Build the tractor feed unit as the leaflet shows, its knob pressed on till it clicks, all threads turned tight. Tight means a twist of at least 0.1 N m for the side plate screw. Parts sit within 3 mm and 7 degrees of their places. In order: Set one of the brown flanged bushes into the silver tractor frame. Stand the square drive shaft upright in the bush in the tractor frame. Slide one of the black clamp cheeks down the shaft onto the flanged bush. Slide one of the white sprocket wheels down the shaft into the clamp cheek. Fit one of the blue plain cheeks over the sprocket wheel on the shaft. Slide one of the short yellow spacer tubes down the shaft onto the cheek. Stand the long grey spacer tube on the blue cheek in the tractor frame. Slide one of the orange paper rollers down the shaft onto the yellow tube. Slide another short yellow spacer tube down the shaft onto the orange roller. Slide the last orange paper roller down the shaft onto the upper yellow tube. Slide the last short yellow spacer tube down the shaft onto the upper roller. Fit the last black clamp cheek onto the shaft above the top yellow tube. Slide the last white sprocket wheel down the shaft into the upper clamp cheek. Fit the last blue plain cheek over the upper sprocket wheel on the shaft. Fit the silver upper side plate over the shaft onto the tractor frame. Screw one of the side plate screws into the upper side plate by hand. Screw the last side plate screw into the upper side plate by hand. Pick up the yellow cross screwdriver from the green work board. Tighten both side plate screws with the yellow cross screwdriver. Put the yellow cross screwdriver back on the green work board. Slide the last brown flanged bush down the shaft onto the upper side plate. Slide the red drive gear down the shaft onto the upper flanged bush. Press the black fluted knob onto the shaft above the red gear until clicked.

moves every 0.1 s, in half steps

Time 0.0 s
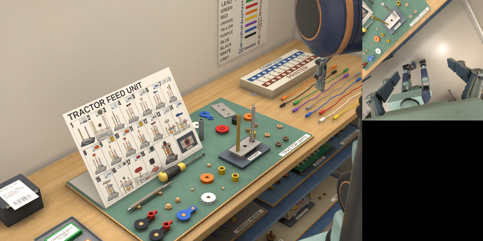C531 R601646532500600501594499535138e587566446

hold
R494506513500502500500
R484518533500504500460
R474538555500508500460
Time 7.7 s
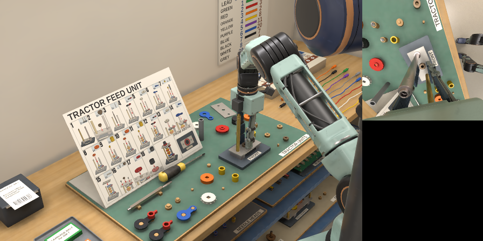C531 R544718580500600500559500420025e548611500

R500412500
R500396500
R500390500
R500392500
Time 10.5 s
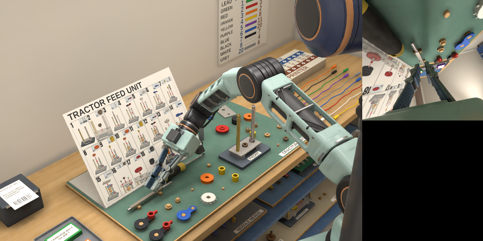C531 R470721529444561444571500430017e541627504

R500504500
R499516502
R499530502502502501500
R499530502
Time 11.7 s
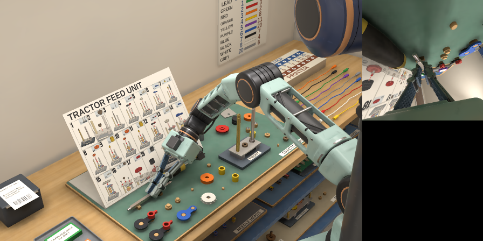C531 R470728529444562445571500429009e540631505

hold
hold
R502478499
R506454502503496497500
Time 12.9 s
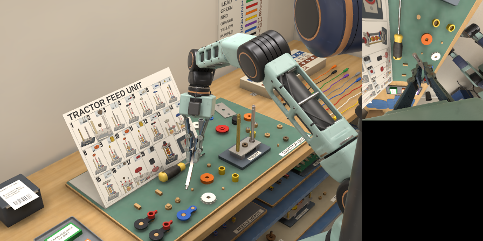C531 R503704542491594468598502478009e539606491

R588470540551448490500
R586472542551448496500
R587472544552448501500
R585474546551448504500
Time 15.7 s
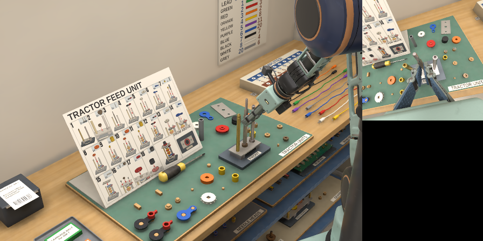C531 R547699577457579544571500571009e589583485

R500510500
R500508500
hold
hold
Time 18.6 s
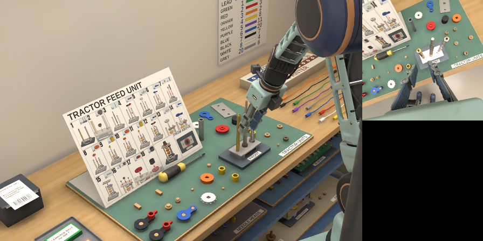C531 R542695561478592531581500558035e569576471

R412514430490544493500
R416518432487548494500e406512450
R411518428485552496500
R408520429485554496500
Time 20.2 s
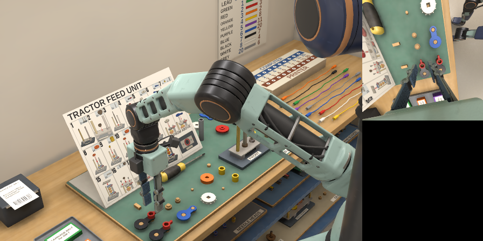C531 R470718504501600501571500430035e514603444

hold
R500500500499500502500
hold
hold
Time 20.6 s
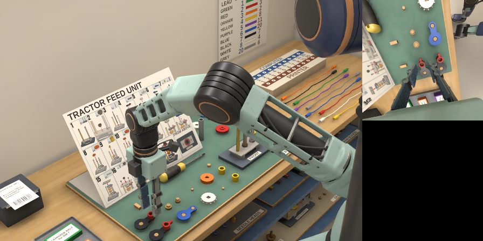C531 R469719504500600500570500429035e514603444

R498512501
R497528503
R499530504
R499522502
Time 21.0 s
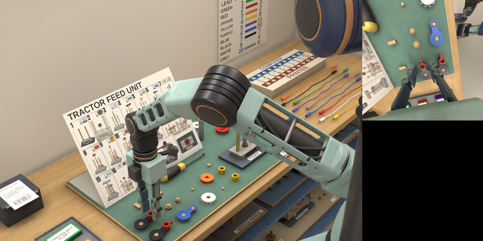C531 R469724504500600500570500429035e513606445

R500510500
hold
hold
R500500500500500500465
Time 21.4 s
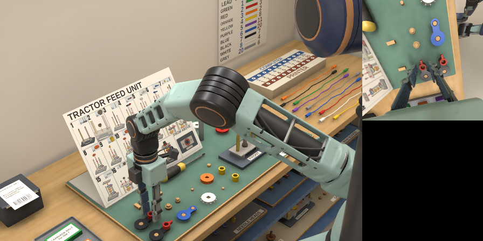C531 R469725504500600500570500429035e512606445

hold
hold
hold
hold
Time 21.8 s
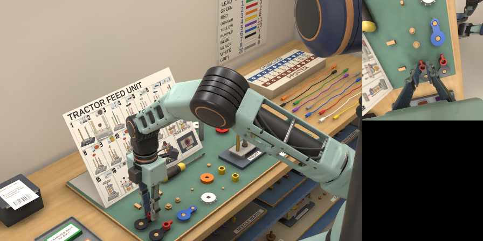C531 R469725504500600500570500429020e512606445

hold
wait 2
R500474500
R505446506
R519428520
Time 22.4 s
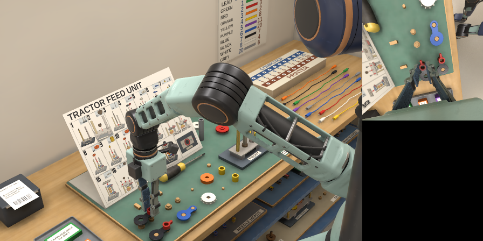C531 R469720505500600500570500429020e514603444

R537422538
R553426553e532464518
R563432562e531470524
R568440568e533474530
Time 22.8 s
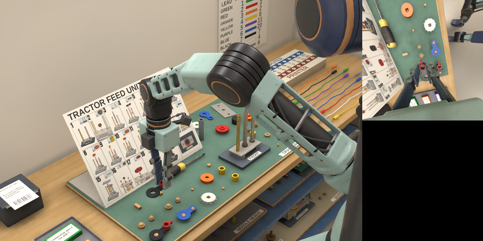C531 R480703515500600500570500429020e522595448

R571444571e532478534
R574448576500498500500e531482536
R572454573
R576454576
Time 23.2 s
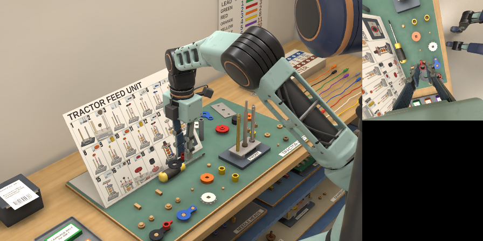C531 R496692531499600500571500429020e529591456

R576458576
R576460576
R575462578
R576466576
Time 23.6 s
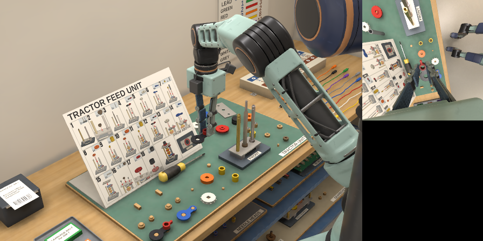C531 R512683548500600500571500429020e535590466

R577468579
R577470579
R579472579
R579474579e526526560
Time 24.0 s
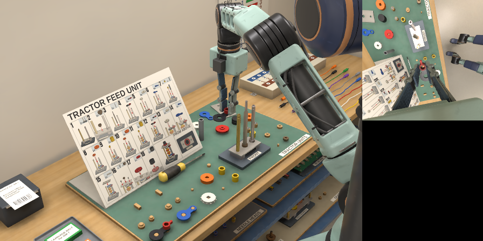C531 R530676565500600500571500429020e542593479

R579478579e530532563
R576486576e539536566
R573492571e544540563
R557504556
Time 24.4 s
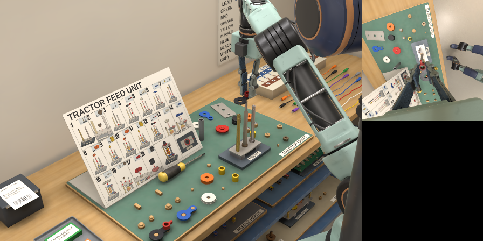C531 R547672582500600499571499429020e550602494

R535514535
R514510517
hold
R498500499
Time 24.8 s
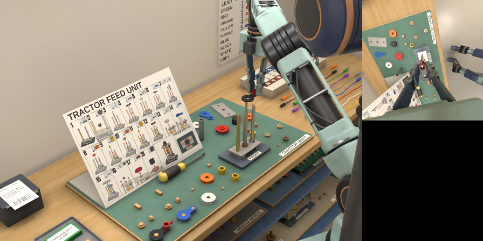C531 R551674587500600500571500429020e553605499

hold
R500502500
R498510499501502498500
R496522501503502497500
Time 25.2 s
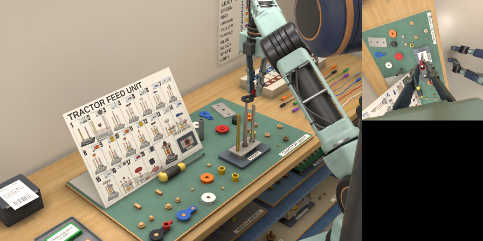C531 R551675587501600500570500429020e552605499

R496540501503502497500
R499548502
R502538501
R500520500
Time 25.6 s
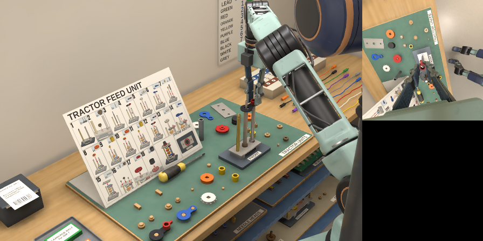C531 R551684587502600501570499428020e550607498

R498508499
R500506500
R500508500
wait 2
R501504498
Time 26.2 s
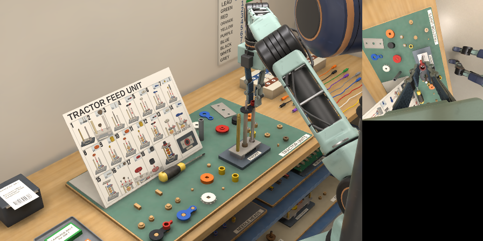C531 R551684587502600502570500428020e550607498

R501502496
hold
R501500496
R501500498
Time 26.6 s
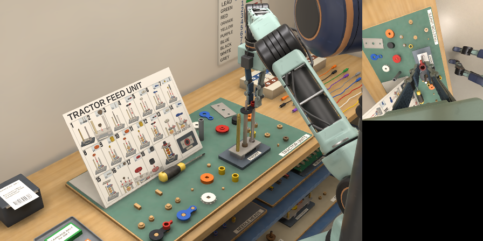C531 R551685586502600502570500428020e549606497

R500502500498500499500
hold
hold
R500500500
hold
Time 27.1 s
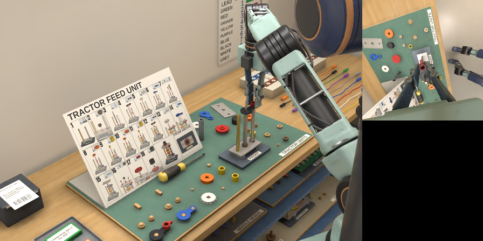C531 R551685586502600501570499428020e550607498

R500504500
R500522500
R499544502
R499562502
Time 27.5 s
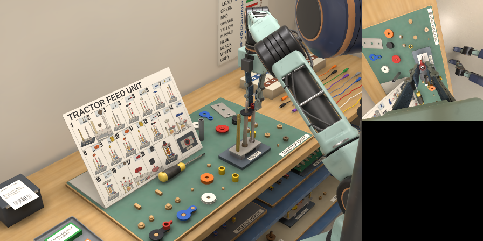C531 R551687586502600503570501428020e549607498

R499594502
R499614502
R500578500502500501500e485528508
R500566500e486524506
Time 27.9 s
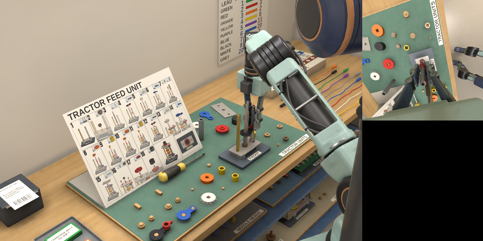C531 R551708587502600501570500428020e547614501

R499562502
R499544502
R499524502502502501500
R499510502
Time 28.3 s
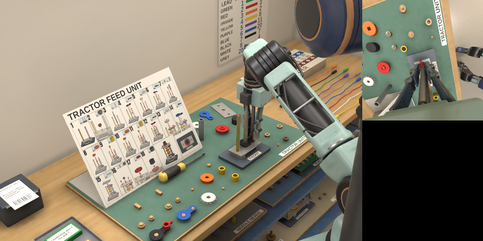C531 R551716587502600502569500428020e546618503

hold
R499500502
hold
R499500502500500500510
R499500502500500500506
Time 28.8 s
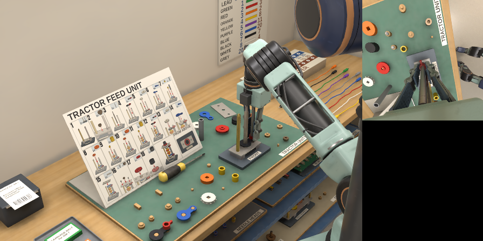C531 R551717587502600502569500428022e546618503

hold
hold
hold
hold
R500472500
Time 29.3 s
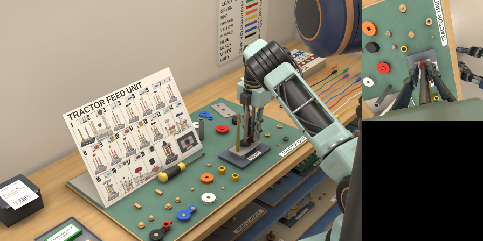C531 R551716587502600502569500428026e546618503

R500440500500500500535
R501408498
R501394498
R499392502
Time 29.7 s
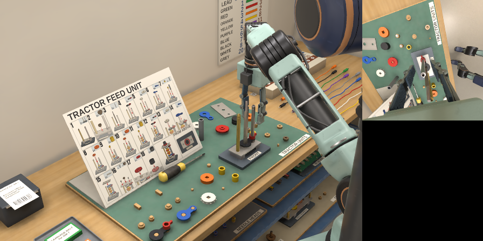C531 R551695587502600502569500428058e548610499

R501408498
R490442491498498499500
R477470479498496501500e489484482
R455496455496496505500e474478467
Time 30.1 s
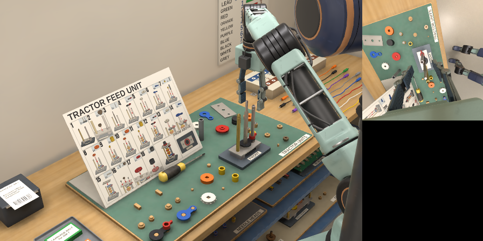C531 R547684583501600501570500429061e548605496

R438514434494494505500
R427524420492492506500
R423532415491490508500
R425538414489490509500
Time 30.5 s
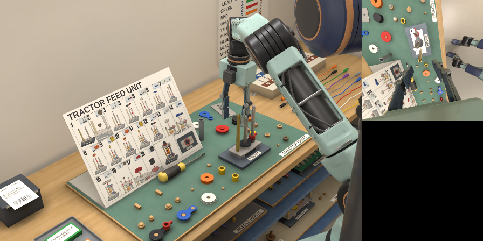C531 R532690566495600496575501434061e542598486

R428542412489488509500
R435546414489488509500
R438550411487488509500
R446558413488490507500e478500477
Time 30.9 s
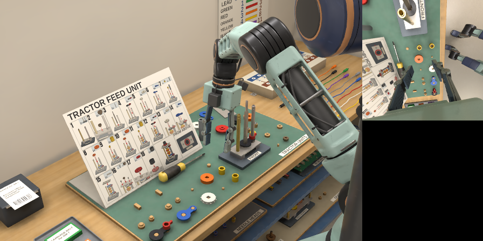C531 R517701547490599487580500440061e538595478

R454564416490490507500e478504481
R466570417490490507500e483504487
R479574421490492505500
R493564440493494504500
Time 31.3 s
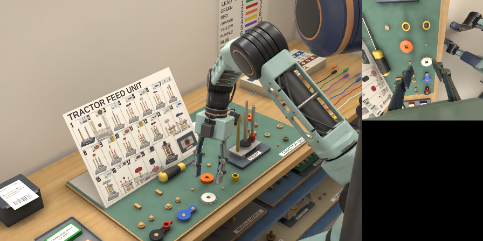C531 R511717529487597479584500446061e534596475

R501546463497496503500
R506524481
R502508494
R500500500
hold
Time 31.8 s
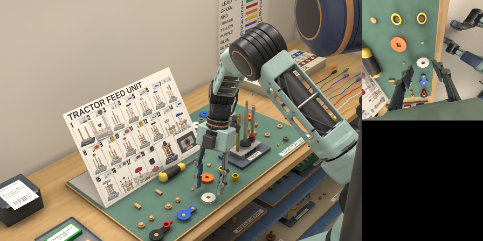C531 R511721526486597478585500447061e534597475

R500502500
R502516501498496499500
R502532501498492499500
R502534501
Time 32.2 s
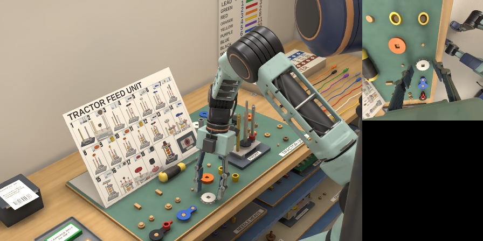C531 R512726526487596476587499450061e533599477

R501522498
R501512498
R500504500
hold
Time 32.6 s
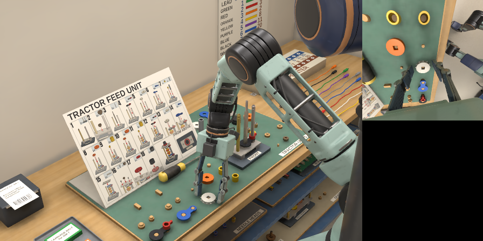C531 R512728525487596477587499450061e532601479

R500498500502500501460
R500500500500500500460
R500500500500500500460
R500502500500500500460
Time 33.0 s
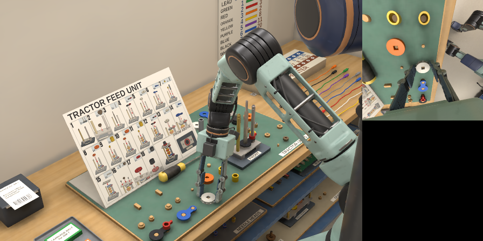C531 R512728526487596477587500450047e532601478

R500500500500500500490
R500500500500500500490
R500500500500500500490
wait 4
R501472502
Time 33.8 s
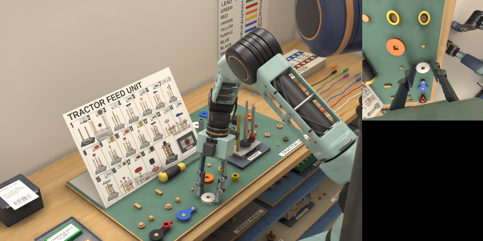C531 R512728525487596477587500450046e532601478

R505438506
R512412522
R524400540
R535402558e528482504
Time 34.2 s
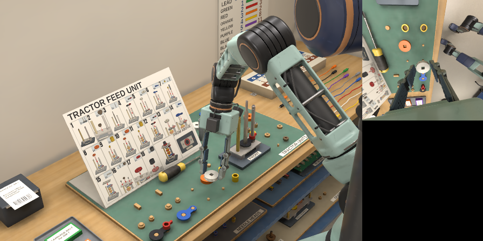C531 R515708532487596477587500450046e538593475

R542408571e527492516
R545412580e527502529
R549422581500498500500
R550428585
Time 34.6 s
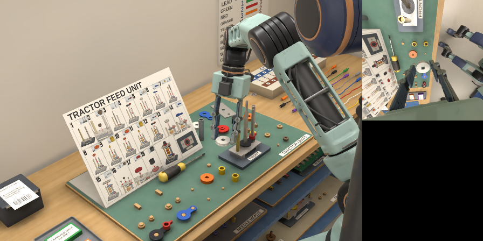C531 R525689549487596477587500451046e543593481

R553432590
R556438593
R556446593
R553456590
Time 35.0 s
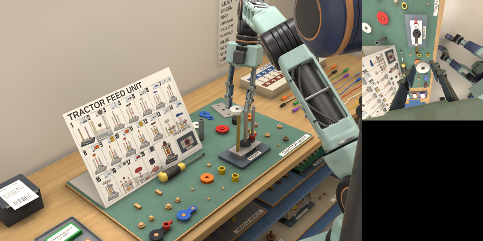C531 R537676568488597477587499451046e552602495

R550468585501502502500
R542488569
R530508546
R514514525502500501500
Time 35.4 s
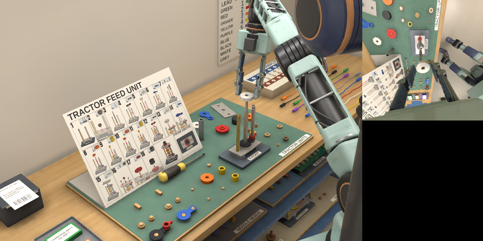C531 R545674581487596477587500450046e563616509

hold
R499502502
hold
hold
hold
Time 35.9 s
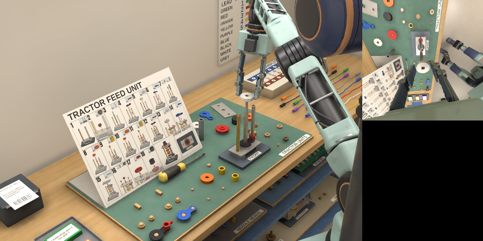C531 R545674582487597478587500450046e563617510

R500520500
R500542500500502500500
R498550499
R498546501
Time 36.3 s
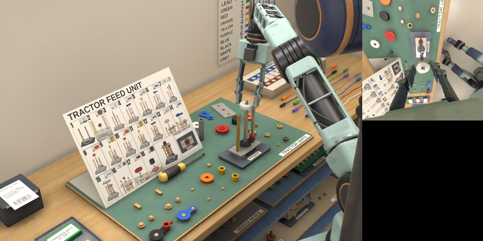C531 R545683582486597478586501449046e561617510

R499536502
R502524501
R500510500
hold
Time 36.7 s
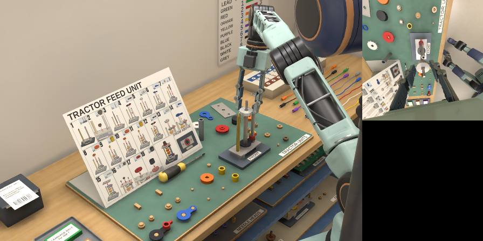C531 R545687582487597478586501449046e560618509

R500498500
hold
hold
hold
R500528500
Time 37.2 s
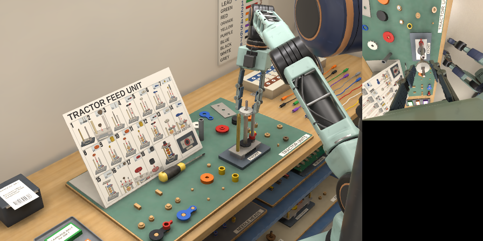C531 R545687582487597478586501449046e560618509

R500558500
R499578502e484524506
R499586502
R499584502500500500500
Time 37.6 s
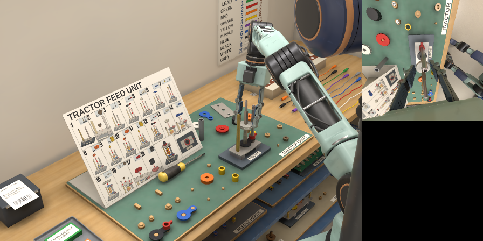C531 R545703582487597478586500449046e557623511

R500578500
R500556500
R500534500
R500514500
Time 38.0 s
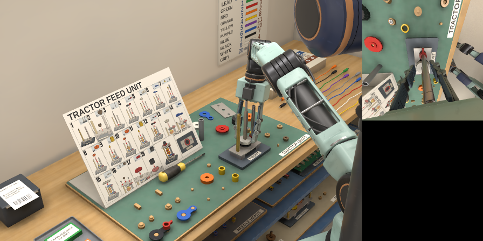C531 R545715582487597478586500449046e557628512

hold
hold
R500500500500500500513
hold
